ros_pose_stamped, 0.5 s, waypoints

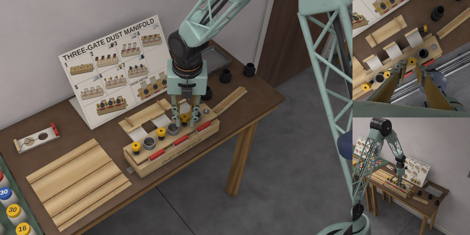R 686 43 136, 1 -1 -100, -62 -78 0, 33. Camera 69 573 1117, 50 -40 -77, -61 -79 1
pose: {position: {x: 0.6861, y: 0.0427, z: 0.1360}, orientation: {x: 0.944, y: -0.328, z: 0.004, w: 0.002}}
gripper: {position: 0.0327}

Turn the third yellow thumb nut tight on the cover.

pose: {position: {x: 0.7076, y: 0.0284, z: 0.1358}, orientation: {x: 0.944, y: -0.329, z: 0.000, w: 0.000}}
